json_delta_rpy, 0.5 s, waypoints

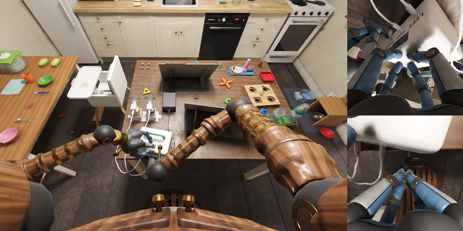R 315 88 36, 27 9 -96, -69 -67 -26, 2, tips 0 -9 183, 8 2 183, 1 13 182, -8 2 182. L 414 140 135, 16 -52 -84, 32 83 -46, 22, tips 0 20 178, 22 0 179, 0 -22 179, -22 0 179. Base. Head 0 57. Camera 103 3 938, 54 0 -84, 0 -100 0

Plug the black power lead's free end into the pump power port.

{"right": {"position": {"x": 5.0, "y": -1.2, "z": -0.3}, "grip": 0.00, "thumb": {"thumb_x": 0.0, "thumb_y": 23.4, "thumb_z": -12.2}, "index": {"index_x": -29.5, "index_y": -1.3, "index_z": -16.7}, "middle": {"middle_x": -1.1, "middle_y": -28.4, "middle_z": -17.5}, "ring": {"ring_x": 28.9, "ring_y": -1.9, "ring_z": -16.5}}, "left": {"position": {"x": -0.9, "y": -1.2, "z": -10.0}, "rotation": {"roll": -0.2, "pitch": 0.6, "yaw": -0.1}, "grip": 0.25, "thumb": {"thumb_x": 0.0, "thumb_y": 25.4, "thumb_z": 9.7}, "index": {"index_x": -0.1, "index_y": 0.2, "index_z": 0.0}, "middle": {"middle_x": -0.1, "middle_y": 0.1, "middle_z": 0.0}, "ring": {"ring_x": -0.5, "ring_y": -0.1, "ring_z": -0.3}}, "base": {"forward": 0.0, "left": 0.1, "turn_left": 0.0}, "head": {"pan": -0.1, "tilt": 0.0}}
